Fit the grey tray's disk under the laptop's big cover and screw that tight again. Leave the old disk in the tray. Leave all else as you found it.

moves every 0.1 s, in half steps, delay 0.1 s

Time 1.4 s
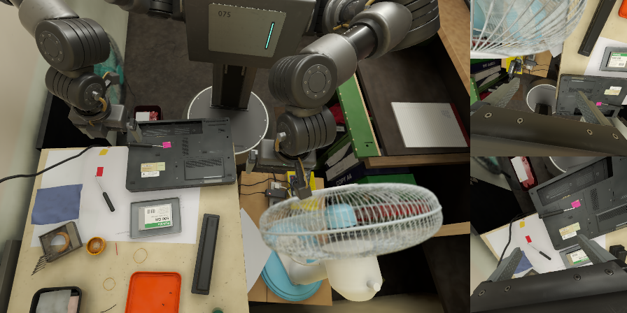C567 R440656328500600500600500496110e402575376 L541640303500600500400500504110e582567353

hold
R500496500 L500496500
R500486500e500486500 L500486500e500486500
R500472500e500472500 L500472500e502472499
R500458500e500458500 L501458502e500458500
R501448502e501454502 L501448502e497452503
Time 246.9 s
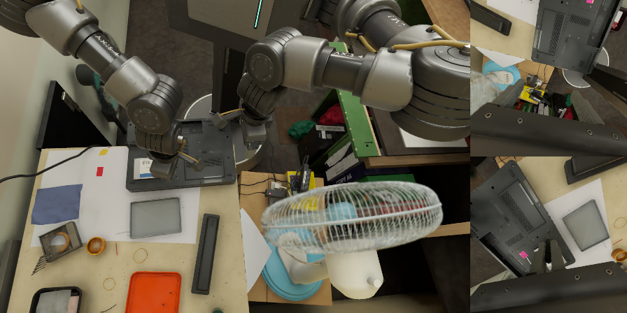C567 R477668311500600500473500404010e435565343 L526651329499600500488500599092e576557304

hold
hold
hold
R501506502500526500500
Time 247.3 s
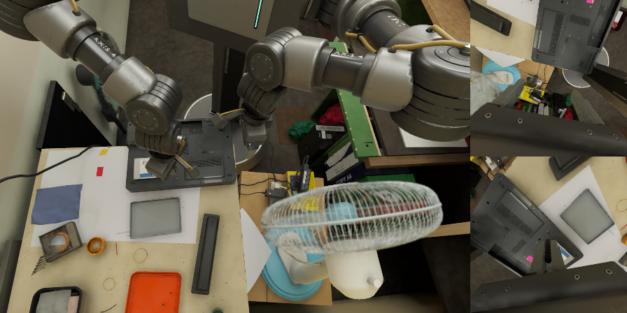C567 R477668312500600500458500409010e433567343 L526651329499600500488500599092e576557304

R502506504500550500500
R499506503500564500500
R498506501500564500500
R497506499502566499500
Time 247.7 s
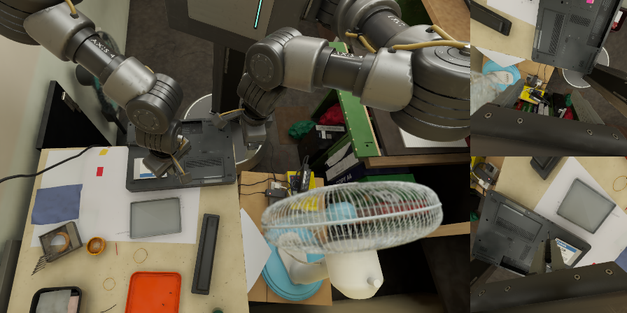C567 R477668312500600500431500428010e432569343 L526651329499600500488500599092e576557304

R499506498502564499500
R499506498500564500500
R501506497500564500500e501510497
R502506499500566500500
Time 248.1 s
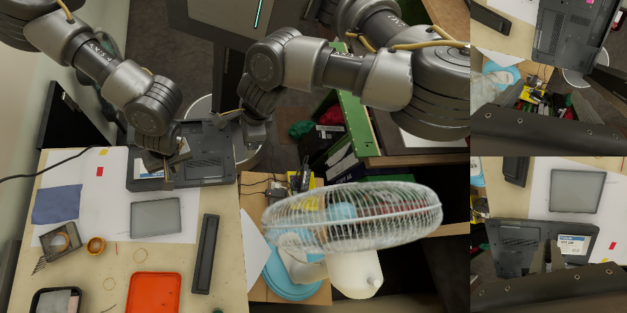C567 R477668311500600500405500469010e430572342 L526651329499600500488500599092e576557304

R503506501500566500500
R501506502500564500500
R498506501500560500500
R498506501500540500500
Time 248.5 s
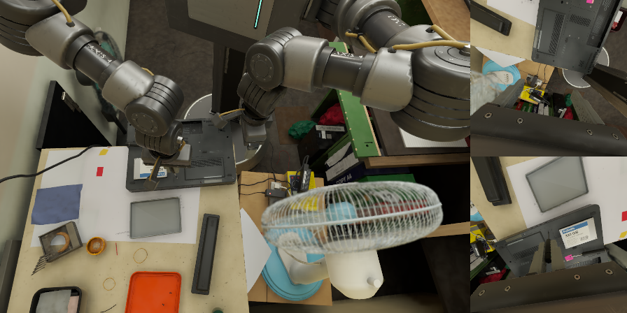C567 R477668312500600500401500513010e429575342 L526651329499600500488500599092e576557304

R500506500500518500500
hold
hold
R499506503500524500500
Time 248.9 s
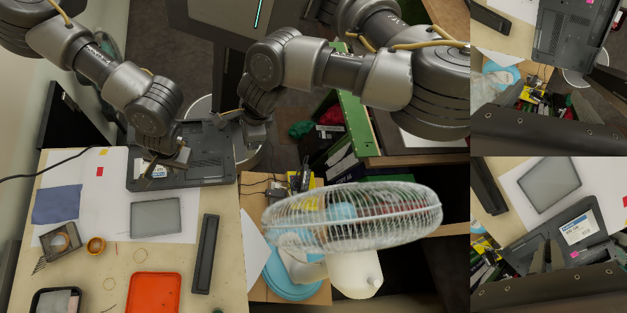C567 R477668312500600500402500521010e429575342 L526651329499600500488500599092e576557304

R499506503500550500500e498496501
R497506503502562499500
R496506500502564499500
R497506497502564499500e497510499
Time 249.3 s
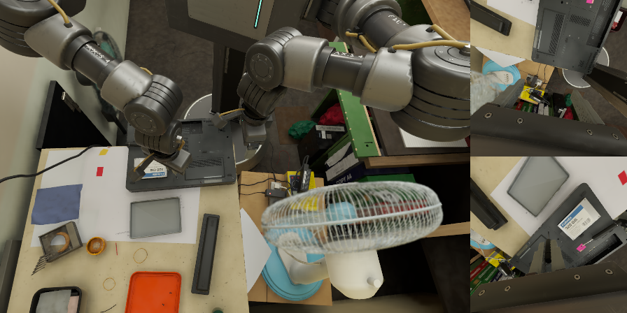C567 R477668312500600499413500550010e429575342 L526651329499600500488500599092e576557304

R498506496503566501500e506494499
R501506497501566502500
R504506498499564503500e504504498
R504506500498564501500
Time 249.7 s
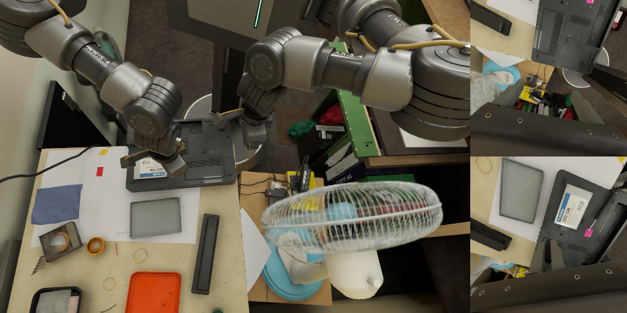C567 R477668311500600500444500583010e429575342 L526651329499600500488500599092e576557304

R503506503500564500500e504494500
R499506503499564498500
R498506501499560498500
R498506501502540499500
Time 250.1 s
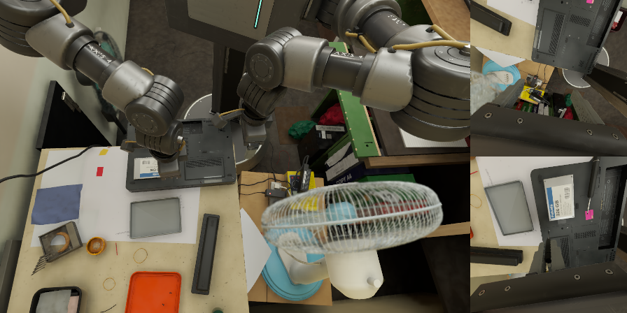C567 R477668312500600499485501599010e430575342 L526651329499600500488500599092e576557304

hold
hold
hold
R500502500
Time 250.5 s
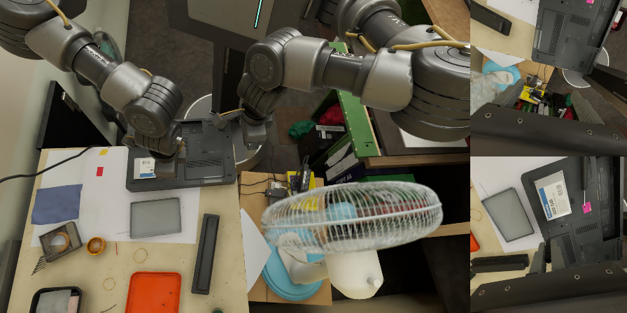C567 R477668312500600500497500600010e429576342 L526651329499600500488500599092e576557304

R500498500500492500500
R500498500500450500500e505482502
R500498500500406500500
R500498500500380500500
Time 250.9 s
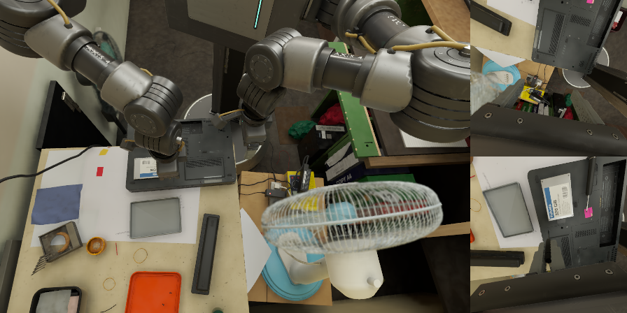C567 R477668312500600500476500597010e429575342 L525651329499600500488499599092e576557304

R500498500500372500500
R499498498500374500500e513468505
R500500500500374500500
R502500499499374498500
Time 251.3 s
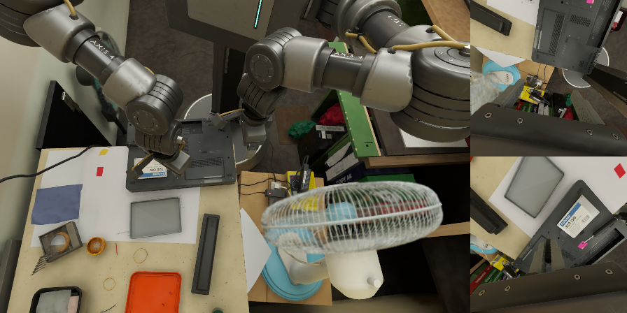C567 R477667311500600500410499544010e432569342 L526651329499600500488499599092e576557304

R503500501499372498500e520468506
R500498500500374500500
R500498500500374500500
R500498500500374500500e510486502
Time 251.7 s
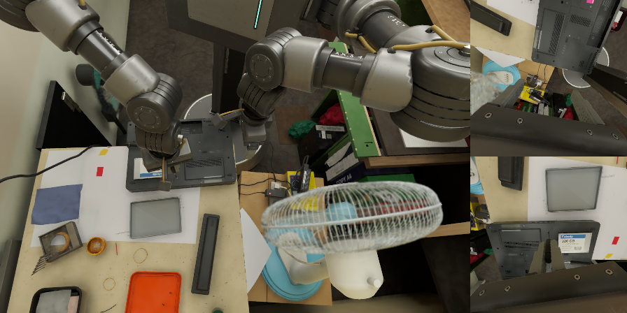C567 R477667311500600500415500448010e437562344 L526651329499600500488500599092e576557304

R500500500500372500500
R498500501500372500500e500498500
R499500503500374500500e500502500
R501500502502374499500e496504500
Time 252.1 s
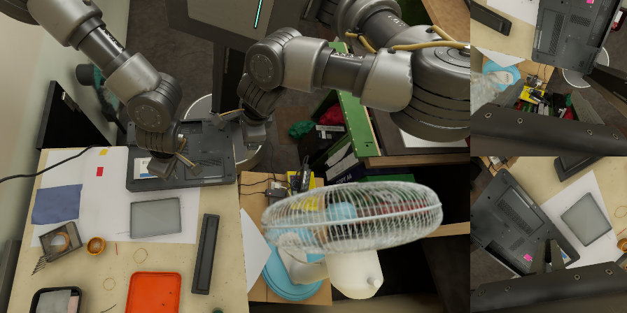C567 R477667312500600500476500403010e438560344 L526651329499600500488500599092e576557304

R500500500500382500500e500500500
R500504500500422500500e497508497
R498508501500466500500
hold
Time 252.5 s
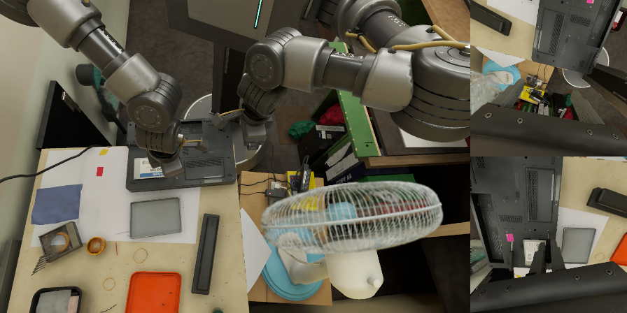C567 R477668312500600500541500409010e437561344 L526651329499600500488500599092e576557304

hold
R500506500
hold
hold
R498506501500534500500
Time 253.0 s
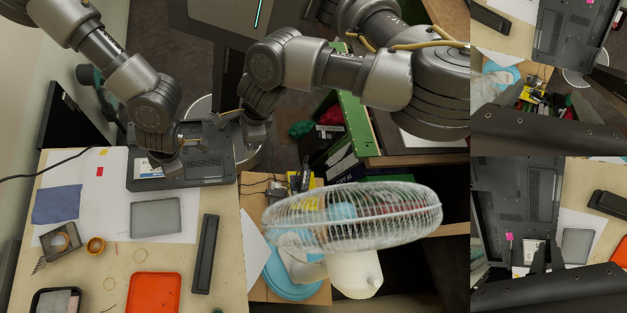C567 R477668312500600500542500409010e437561344 L526651329499600500488500599092e576557304

R499506503500566500500
R499506503500584500500
R501506502502584499500
R500506500502584499500
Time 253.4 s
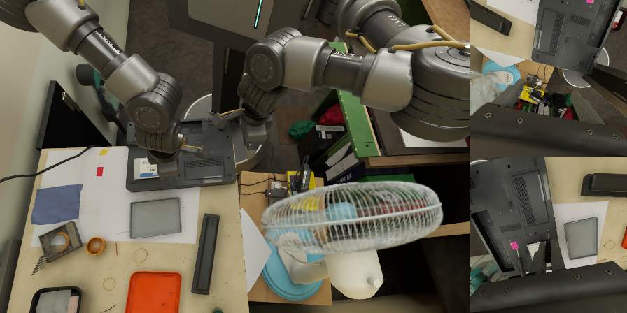C567 R477668312500600499501499400010e435565343 L526651329499600500488500599092e576557304

R500506500502580499500
R500506500500554500500
hold
hold
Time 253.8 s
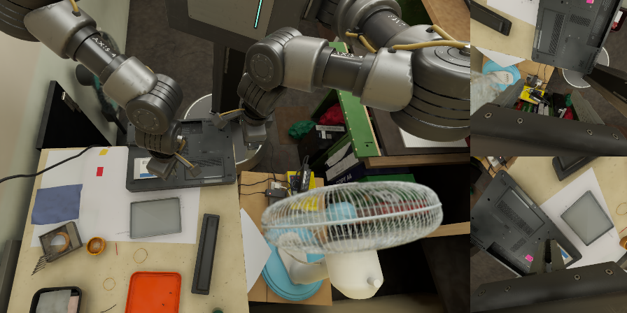C567 R477668312500600500458500409010e433567343 L526651329499600500488500599092e576557304

hold
R499506498500526500500
R501506497500550500500
R501506497500564500500
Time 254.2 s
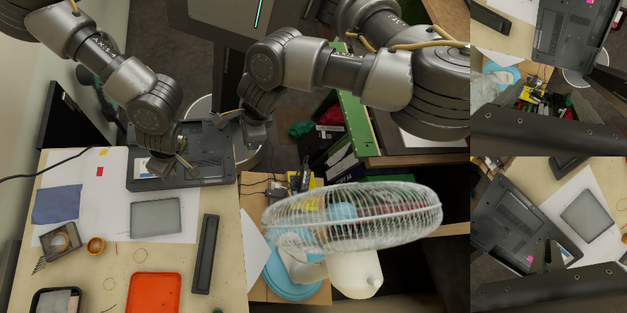C567 R477668312500600500449500414010e432569343 L526651329499600500488500599092e576557304

R502506499500566500500
R501506502500566500500
R499506503500566500500
R497506503499564498500
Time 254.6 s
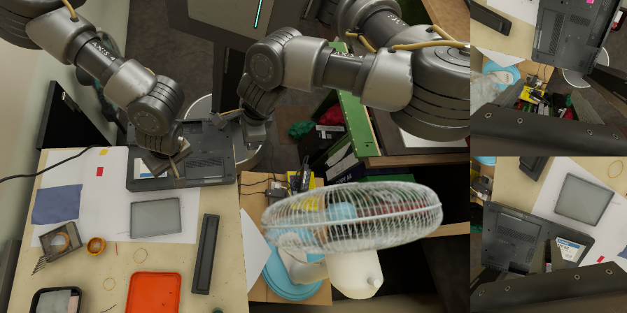C567 R477668312499600500417499445010e431572342 L526651329499600500488500599092e576557304

R496506502499566498500
R497506499502566499500
R498506496503564501500
R499506498501564502500
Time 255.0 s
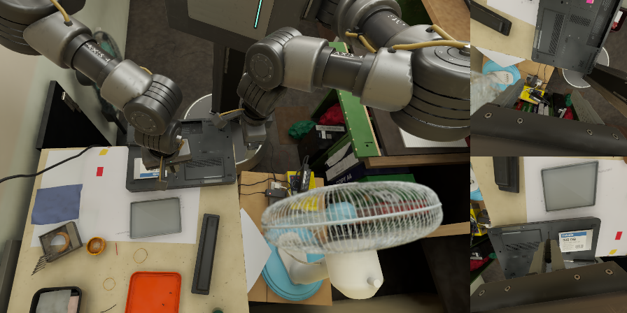C567 R477668312500600500401500486010e429575342 L526651329499600500488500599092e576557304

R500506500498560501500e502504499
R501506502500542500500
hold
hold
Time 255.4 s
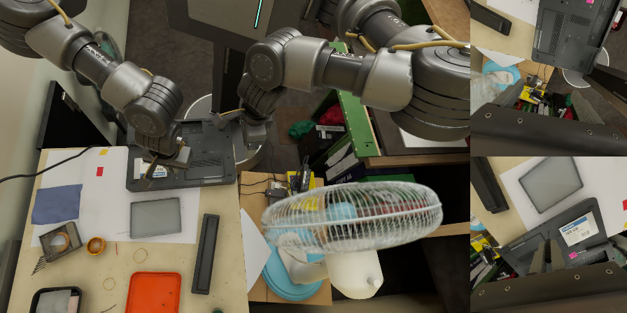C567 R477668312500600500402500520010e429575342 L526651329499600500488500599092e576557304

hold
R501506502500526500500
R500506504500550500500e500498500
R499506503500564500500e503490501
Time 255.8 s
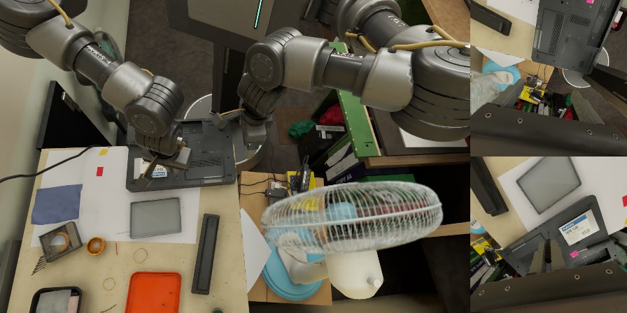C567 R477668312500600500405500530010e429575342 L526651329499600500488500599092e576557304

R496506502502564499500
R496506500502564499500
R497506497500566500500
R498506496500566500500e508498499
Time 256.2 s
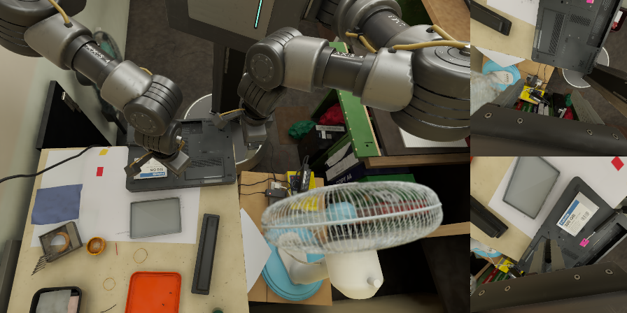C567 R477668312500600500426500568010e428576342 L526651329499600500488500599092e576557304

R503506497501566502500
R504506498501564502500
R504506500498564501500e499510498
R501506502499564498500e498496501
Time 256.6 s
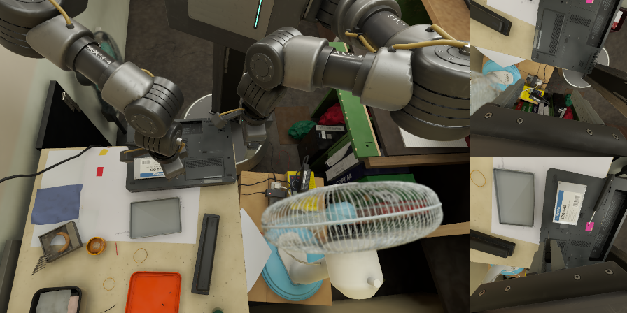C567 R477668311499600501463499593010e430576342 L526651329499600500488500599092e576557304

R499506503499562498500
R498506501499540498500
R500506500500516500500
R500506500502504499500
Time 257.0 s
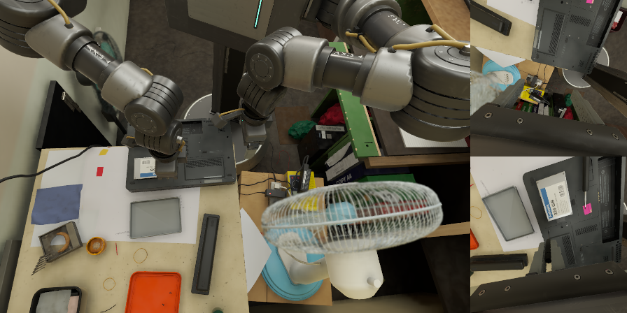C567 R477668312500600500496500600010e429575342 L526651329499600500488500599092e576557304

hold
hold
R500490500500496500500
R500476500500488500500
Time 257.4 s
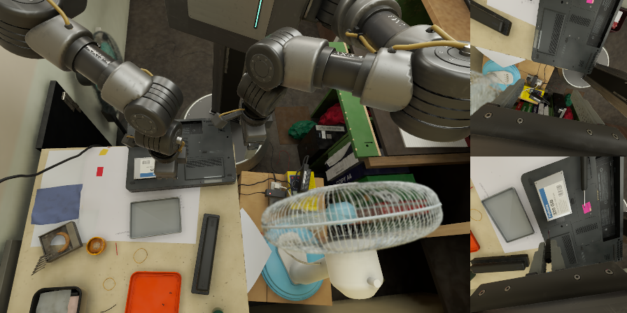C567 R477668312500600500497500600010e429576342 L526651329499600500488500599092e576557304

R499474498500468500500e502470505
R500486500500446500500e504474505
R500494500500434500500e508478503
R502498499500430500500
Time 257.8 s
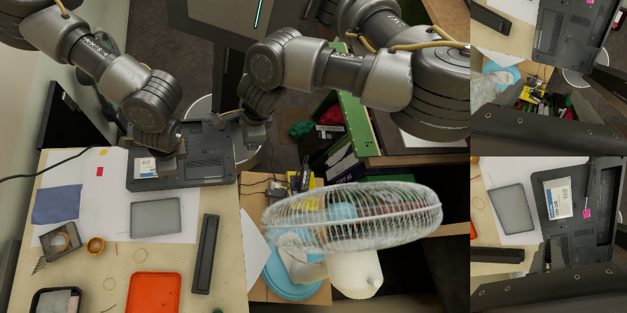C567 R477664311500600500476500597010e430571343 L526651329499600500488500599092e576557304

R500498500500430500500
R501498502500428500500 L500500500
R499498503500430500500
R500498500500430500500
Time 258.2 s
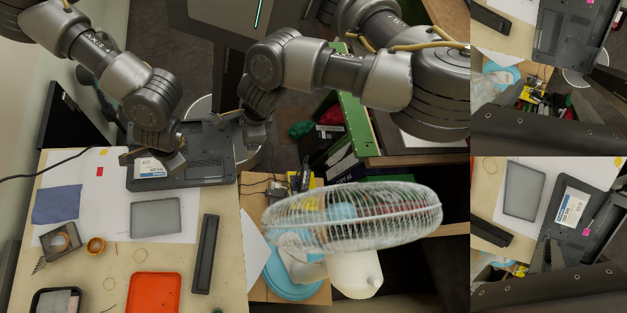C567 R477664312500600500428500570010e431567343 L526651329499600500488499599092e576557304

R500500500500428500500e511480504
R500500500500428500500
R500500500500428500500
R500498500500428500500
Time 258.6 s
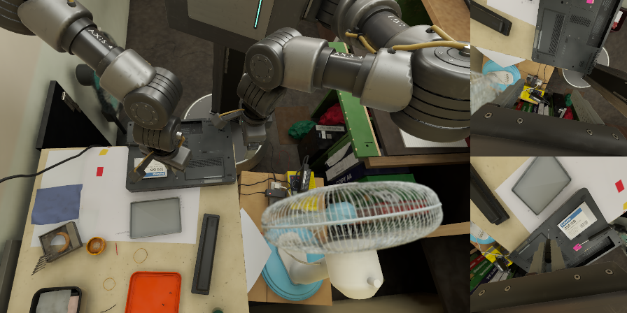C567 R477664312500600500405500533010e433564344 L526651329499600500488499599092e576557304

R501500502500428500500
R501498502500428500500
R500498500500430500500
R500498500502430499500e513480505
